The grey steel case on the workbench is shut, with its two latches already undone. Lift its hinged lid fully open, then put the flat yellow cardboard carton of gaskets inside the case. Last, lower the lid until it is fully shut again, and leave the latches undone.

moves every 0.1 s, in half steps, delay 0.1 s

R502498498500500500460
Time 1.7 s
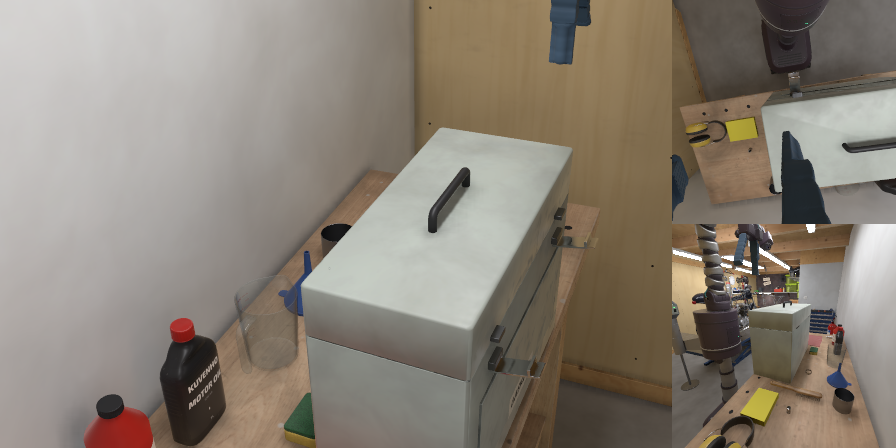C531 R586620566500600500458500409116e634532536

R496500491504492501460
R486508477510482502460
R477516461516470503460
R467522451522458504460
R461522448526454505475
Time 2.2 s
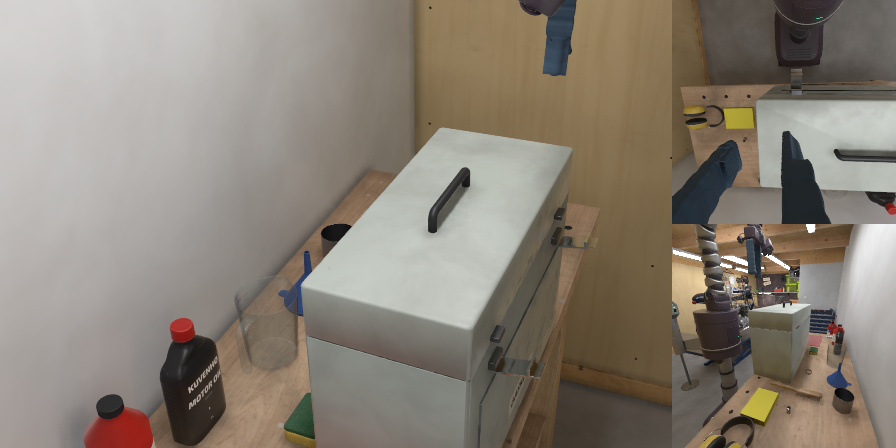C531 R582623561498600509474508404051e634532530

R460524445526452505500
R458522445525450507500
R458524445523450507500
R460524443522452504500
R458522445523452507500
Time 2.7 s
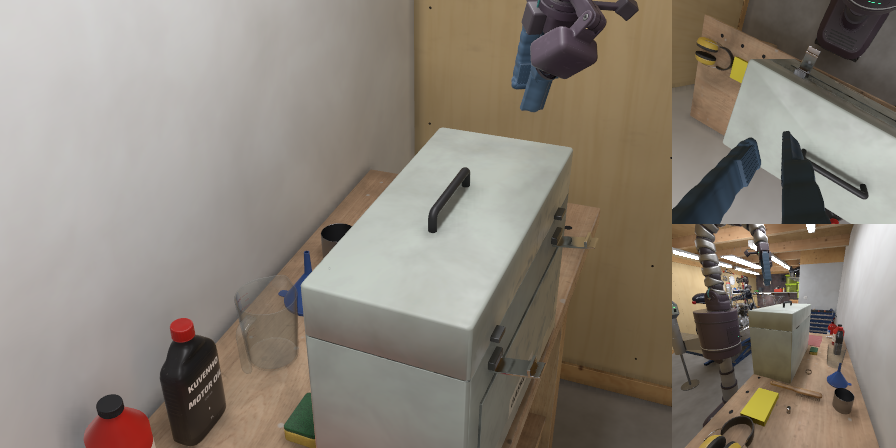C531 R570631547486594530519532407031e633534510

R456524443523450507500
R458522443521450506500
R458524443522450504500
R458524443524450505500
R455534457522454504500
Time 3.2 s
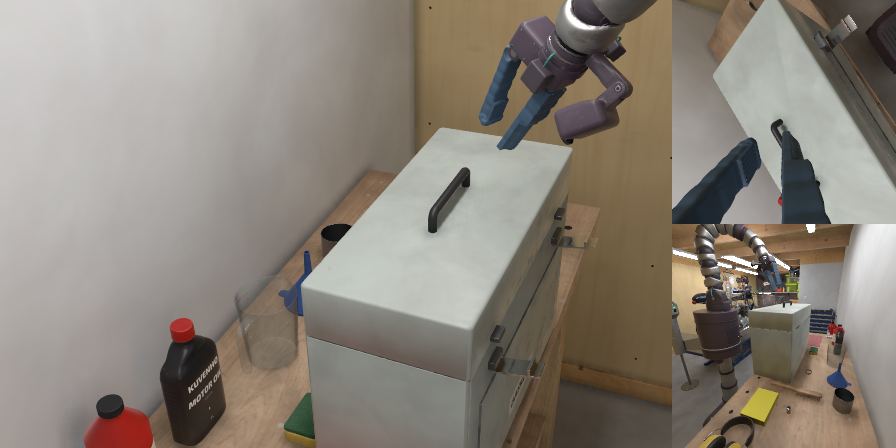C531 R557638531466585542555553436031e633540493

R454552475520458504500
R458556496516466503500
R469554510512478500500
R483534513506488501500
hold
